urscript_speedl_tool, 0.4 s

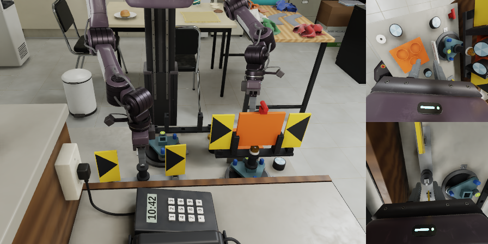R -115 641 700, 0 100 0, -15 0 99, 30. L 276 595 907, 3 94 -34, -29 -32 -90, 32. Base. Camera 764, 2 58 81, 100 -3 0

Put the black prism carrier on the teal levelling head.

speedl(in_tool([-0.001, -0.001, 0.070, 0.00, 0.00, 0.00]), a=5) # right
rq_move(185) # right
speedl(in_tool([0.000, 0.000, 0.000, 0.00, 0.00, 0.00]), a=5) # left
rq_move(180) # left
set_base([0.000, 0.000, 0.000])
